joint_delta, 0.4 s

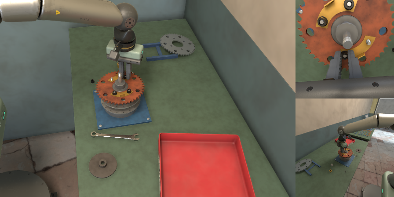R joints 12 31 26 84 -14 68 131, 600 54 122, 0 0 -100, -90 43 0, 11. Torso joints 425. Camera 487 -669 777, 18 66 -73, 97 -22 4

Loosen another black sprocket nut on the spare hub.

R569522609500435513041489
